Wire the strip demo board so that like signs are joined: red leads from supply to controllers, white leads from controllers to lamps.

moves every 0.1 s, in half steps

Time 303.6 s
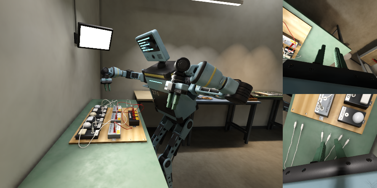C512 R417573603526591467422499437027e467532664 L540553415483598489554500416027e621528416

R493514517478550484500
R491518514476548488500
R488522511473550491500
R487530508473550493500
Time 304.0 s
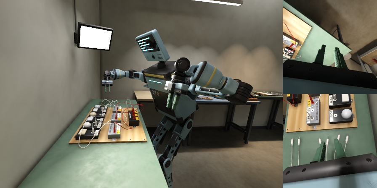C512 R415578606515578440403500475027e476531670 L540553415483598489554500416027e621528416

R487538506472548495500e546500527
R487548502473546498500e545504525
R487554500477542501500
R490560497485528501500
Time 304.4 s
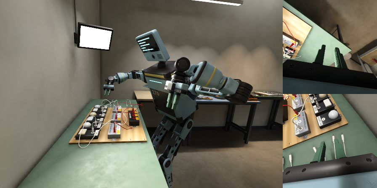C512 R412589606494566425400500508027e484531675 L540553415483598489554500416027e621528416

R493564496492514499500
R496546494497506501500
R499530496
R501514498
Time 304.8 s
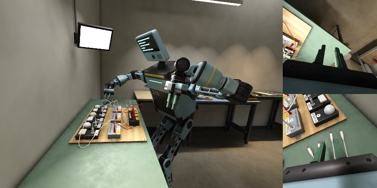C512 R412597605491564424401500512027e483532674 L540553415483598489554500416027e621528416

hold
hold
hold
R497502489
R495508475
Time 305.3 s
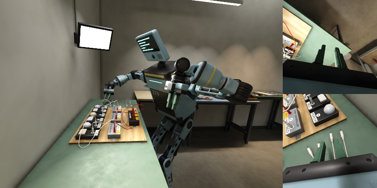C512 R411598605491564424401499512027e482532674 L540553415483598489554500416027e621528416

R492520460
R491532451501498498500
R492542451
R492546460
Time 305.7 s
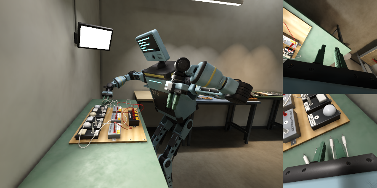C512 R410604595492565424401500511027e475534670 L540553415483598489554500416027e621528416

R496542473
R496536486
R497526495
R501516498
